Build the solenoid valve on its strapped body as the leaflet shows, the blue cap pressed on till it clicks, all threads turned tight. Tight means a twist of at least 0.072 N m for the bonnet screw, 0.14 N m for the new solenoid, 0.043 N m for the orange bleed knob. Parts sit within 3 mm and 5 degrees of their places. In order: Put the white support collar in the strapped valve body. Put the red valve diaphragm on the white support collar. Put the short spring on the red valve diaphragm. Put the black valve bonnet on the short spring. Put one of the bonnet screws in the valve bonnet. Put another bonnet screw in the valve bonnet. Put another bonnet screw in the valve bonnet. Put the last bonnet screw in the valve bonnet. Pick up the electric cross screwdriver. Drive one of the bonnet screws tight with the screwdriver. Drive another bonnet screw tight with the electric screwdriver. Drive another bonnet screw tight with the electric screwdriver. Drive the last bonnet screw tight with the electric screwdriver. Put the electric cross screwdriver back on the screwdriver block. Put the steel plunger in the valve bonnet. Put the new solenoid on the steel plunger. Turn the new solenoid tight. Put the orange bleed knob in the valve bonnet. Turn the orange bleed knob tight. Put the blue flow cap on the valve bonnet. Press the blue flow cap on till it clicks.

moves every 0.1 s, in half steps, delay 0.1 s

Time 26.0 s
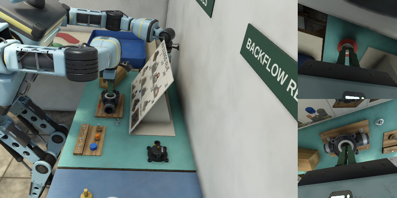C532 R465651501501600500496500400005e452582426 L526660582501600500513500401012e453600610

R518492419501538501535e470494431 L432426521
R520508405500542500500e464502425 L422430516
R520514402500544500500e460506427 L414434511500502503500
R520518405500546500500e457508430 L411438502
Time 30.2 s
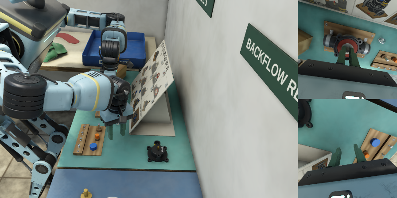C532 R478664442500600501416501446040e426589389 L463656504500600500504500400012e459598581

hold
hold
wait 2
L500500500500500500512
hold
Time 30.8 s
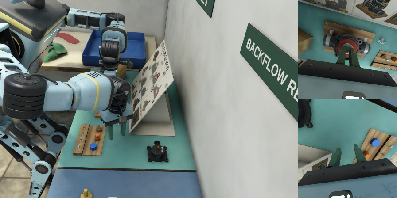C532 R478664442500600501416501446040e426589389 L463655504500600500504500400012e459598581

hold
hold
L503496500
L503486500
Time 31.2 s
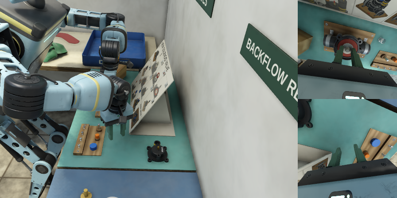C532 R478664442500600501416501446040e426589389 L463655504500600500504500400024e459598581

L500468500500498500500
L499440501500494500500
L499418504500488500500
L496402507500482500500
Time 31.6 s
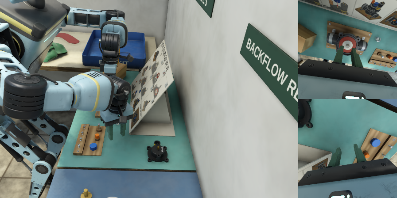C532 R478664442500600501416501446040e426589389 L463646504500600500507500400024e459594581

R500500503 L492396514500476500540
R499496513 L489398523500470500540
R497492528 L486408531500466500540
R499488552 L482426538500462500526e488444535
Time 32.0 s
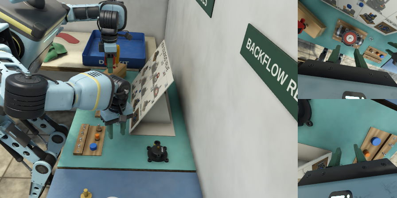C532 R478663445500600501416501446040e427588390 L461622509501600499529499404058e458580585

R499484575 L478446546500462500500e482434547
R497480589 L475462551500462500500
R495482591 L475476557500462503500
R497490581e543490550 L474486564500462503500
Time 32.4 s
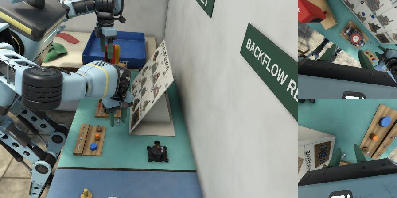C532 R477659463500600501416501446040e437587399 L456613520500600499556499417070e455570596

R498504565 L474492575500462500500
R498516540 L478494585500464500500
R499524518 L484494594500464500500e463498592
R500522503 L493494599501464501500e454500595
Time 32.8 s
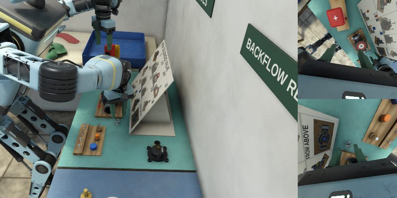C532 R477661472500600500416501446040e442587406 L451611535500600499574499433070e451570609

R500512500 L501492605501466501500e447508597
L508492609501468501500e442514594
L514494606500472500500e437514584
L517498592500478500500
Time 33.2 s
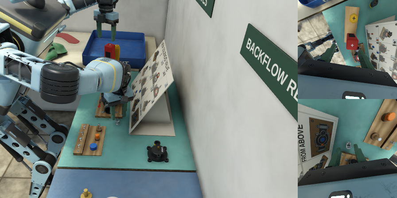C532 R477663472500600501416501446040e442588406 L452609558500600499589499454070e439571630

L516504575501484501500
L513514549501488501500
L509522528503490500500
L504518513501494499500
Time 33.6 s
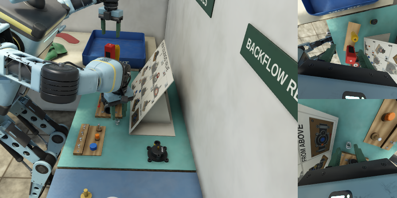C532 R477664472500600501416501446040e442588406 L455612572500600499594500465070e429576642

L501510504
L500506500
hold
hold
